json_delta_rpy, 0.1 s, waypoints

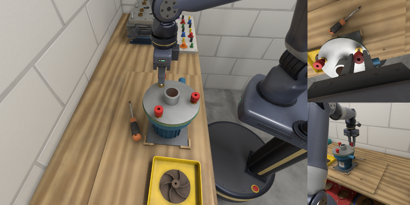R 454 343 231, 0 0 -100, 46 -89 0, 26. Base. Camera 262 693 596, 33 -52 -78, -85 -53 0

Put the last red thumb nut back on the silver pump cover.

{"arm": {"position": {"x": 0.3, "y": 0.2, "z": -7.4}, "rotation": {"roll": 0.1, "pitch": -0.2, "yaw": -0.3}, "grip": 0.00}, "base": {"forward": 0.0, "left": 0.1, "turn_left": 0.0}}
